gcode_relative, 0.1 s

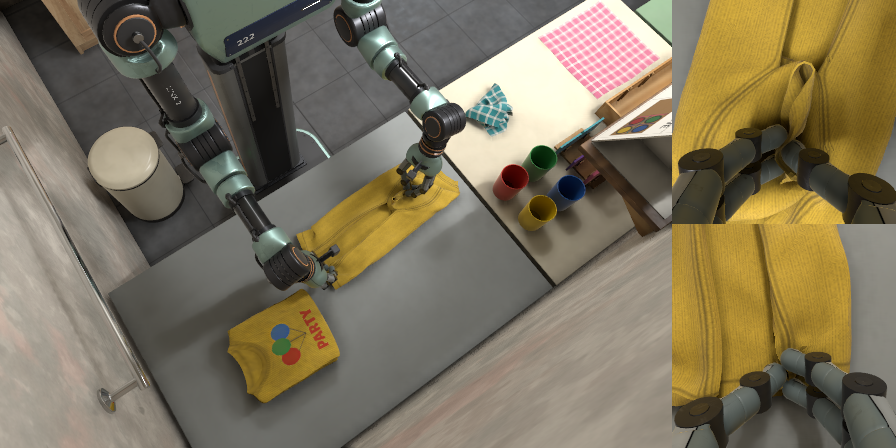R 453 -130 27, 0 38 -93, 100 0 0, 0, tips 0 -7 147, 12 6 148, -12 6 147. L 396 165 33, 9 -29 -95, -95 -31 0, 0, tips 0 7 146, 12 -6 147, -12 -6 147. Base. Camera 704 -281 1197, -27 19 -94, 56 83 1

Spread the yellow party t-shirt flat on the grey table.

T1 G91 G1 X-0.4 Y0.2 Z-0.3 A0.0 B0.0 C0.0 S0.1
T1 M100 (thumb) 0.0 -9.0 1.1
T1 M100 (index) 0.0 9.0 1.0
T1 M100 (middle) 0.0 8.0 1.1
T2 G91 G1 X0.5 Y0.0 Z-0.1
T2 M100 (thumb) 0.0 10.5 2.7
T2 M100 (index) 0.0 -9.6 1.7
T2 M100 (middle) 0.0 -9.5 2.0
